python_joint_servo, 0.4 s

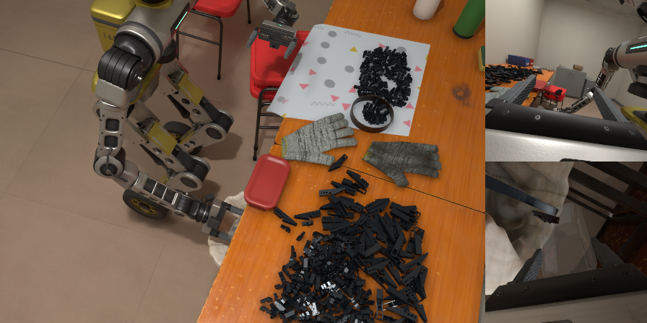R joints -10 26 -23 65 -142 -29 -138, 420 -298 513, 97 8 -23, 13 64 76, 90. L joints 14 66 -40 113 -8 57 -112, 330 130 895, 0 -98 21, -100 0 0, 110. Torso joints 286. Camera 602 -852 1909, -17 49 -86, 93 36 2
right.servo_j([-0.179, 0.452, -0.410, 1.139, -2.471, -0.514, -2.411])
right.gripper.move(0.090)
left.servo_j([0.248, 1.161, -0.693, 1.979, -0.143, 0.998, -1.963])
left.gripper.move(0.110)
torso.move(0.286)

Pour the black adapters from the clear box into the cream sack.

right.servo_j([-0.147, 0.429, -0.478, 1.024, -2.496, -0.710, -2.490])
right.gripper.move(0.072)
left.servo_j([0.247, 1.160, -0.693, 1.978, -0.144, 0.999, -1.965])
